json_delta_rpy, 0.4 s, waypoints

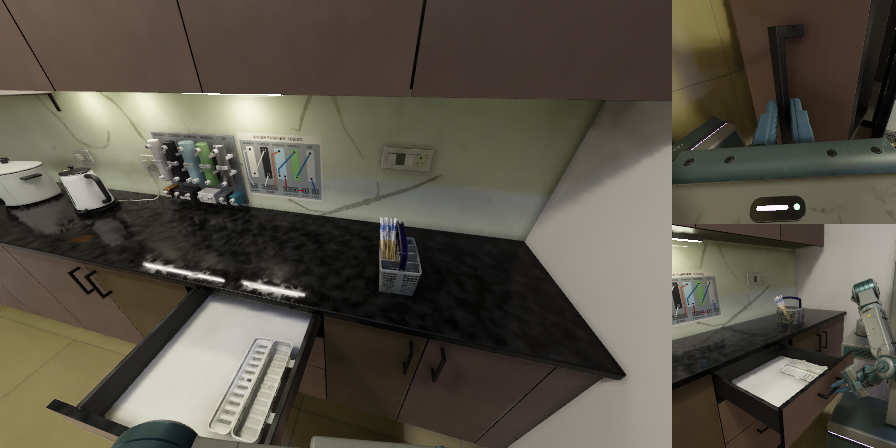R 92 584 764, 78 -13 -61, 60 -10 79, 14. Base. Camera 13 158 1469, 84 5 -54, 7 -100 0

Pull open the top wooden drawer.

{"arm": {"position": {"x": -20.9, "y": -0.8, "z": 28.4}, "rotation": {"roll": -0.6, "pitch": 0.4, "yaw": -0.9}, "grip": 0.32}, "base": {"forward": 0.1, "left": 0.0, "turn_left": 0.0}}
